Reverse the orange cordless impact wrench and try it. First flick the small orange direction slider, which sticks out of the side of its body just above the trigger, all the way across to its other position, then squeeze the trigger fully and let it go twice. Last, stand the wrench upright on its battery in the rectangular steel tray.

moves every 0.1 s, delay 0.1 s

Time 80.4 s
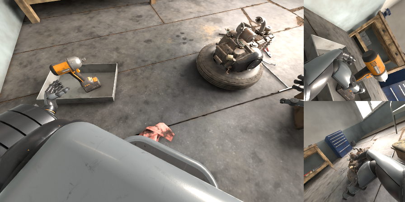C559 R617585311440533573575491566096t517487622i529606623m506607625r482607621e609563173 L369644357557499582581485444082t517503624i528404625m506404625r483404621e410606240

L498467479489501507500
L500469486489501507500
L502475490491501506500
L502482492493500505500
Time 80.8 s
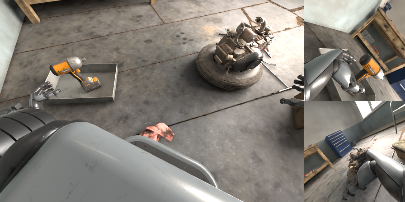C559 R617585311440533573575491566096t517487622i529606623m506607625r482607621e609563173 L368633350557516581582484445082t517503624i528404625m506404625r483404621e399587225

L501491496
hold
hold
hold
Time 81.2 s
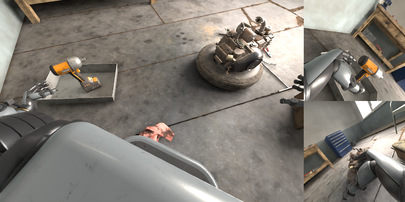C559 R617585311440533573575491566096t517487622i529606623m506607625r482607621e609563173 L368630349556522580583485446082t517503624i528404625m506404625r483404621e396582223

hold
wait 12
L499500500
hold
hold
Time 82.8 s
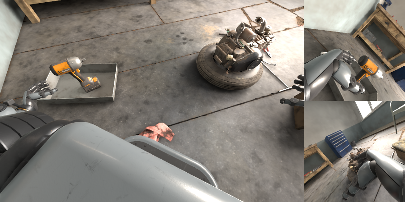C559 R617585311440533573575491566096t517487622i529606623m506607625r482607621e609563173 L368630349556522580583485446082t517503624i528404625m506404625r483404621e396583223

done
